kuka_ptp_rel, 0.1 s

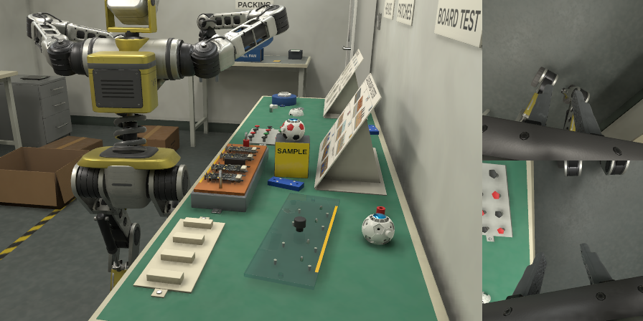R joints 122 47 -109 115 -68 86 52, 381 -179 1010, 0 0 -100, -20 98 0, 51. L joints 112 42 -108 128 -79 78 -79, 327 130 939, 0 0 -100, 32 -95 0, 30. Torso joints 369. Base. Camera -1343 -444 1291, 94 8 -33, 8 -100 0

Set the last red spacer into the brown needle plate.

SET_base({forward -18.6, left 0.0, turn_left -0.68})
